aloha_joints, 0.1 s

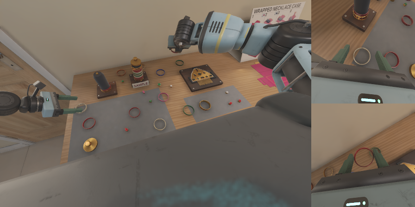R joints 115 40 -101 83 -132 64 77, 712 -309 978, 67 -24 -70, -33 -94 0, 58. L joints 100 65 -96 93 125 -43 116, 539 285 882, 25 -66 -71, -94 -34 -1, 78. Torso joints 434. Base. Camera 165 -19 1329, 50 -15 -85, -28 -96 0
[1.746, 1.131, -1.670, 1.623, 2.174, -0.751, 2.021, 0.71, 2.014, 0.700, -1.755, 1.454, -2.311, 1.117, 1.337, 0.53, 0.434, 0.000, 0.000, 0.000]

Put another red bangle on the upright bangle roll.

[1.738, 1.135, -1.669, 1.619, 2.180, -0.752, 2.008, 0.71, 2.065, 0.677, -1.767, 1.539, -2.269, 1.098, 1.287, 0.44, 0.434, 0.000, 0.000, 0.000]
